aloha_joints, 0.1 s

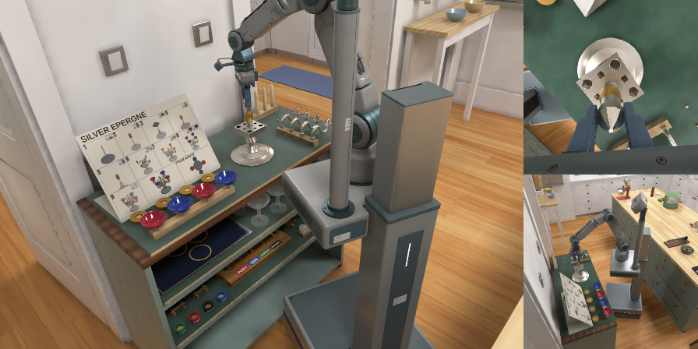R joints -27 18 2 106 -1 56 125, 471 224 240, 1 0 -100, 100 -9 0, 29. Torso joints 548. Base. Camera -857 609 839, 79 -25 -55, -34 -94 -7
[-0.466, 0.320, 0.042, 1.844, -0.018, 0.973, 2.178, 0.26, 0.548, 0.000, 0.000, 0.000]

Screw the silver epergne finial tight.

[-0.502, 0.320, 0.000, 1.844, -0.003, 0.973, 2.394, 0.00, 0.548, 0.000, 0.000, 0.000]
